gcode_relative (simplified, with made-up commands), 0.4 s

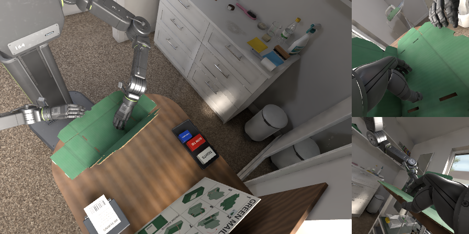R 338 -29 17, 42 71 -56, 50 34 80, 25, tips 13 21 105, 18 59 105, 4 58 105, -11 59 102, -23 60 92. L 505 63 22, 2 0 -100, -17 99 -1, 60, tips 13 -3 104, 18 -75 106, 3 -76 105, -10 -76 102, -24 -78 91. Base. Camera 836 -235 888, -15 50 -86, 76 61 22

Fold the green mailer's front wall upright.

T1 G91 G1 X21.8 Y0.3 Z-4.9 A0.1 B0.0 C0.5 S25.1
T2 G91 G1 X-0.4 Y0.0 Z-6.5 A0.0 B0.0 C0.0 S60.2
